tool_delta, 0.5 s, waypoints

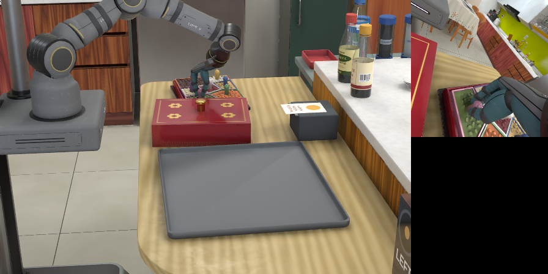R -25 689 1999, -3 100 -3, -71 0 70, 6, tips 13 28 104, 20 47 106, 5 48 105. Base. Camera 745, -1 39 92, 100 1 0

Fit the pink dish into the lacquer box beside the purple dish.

R500500500500499498502t500499500i500502500m500501500 B500500500
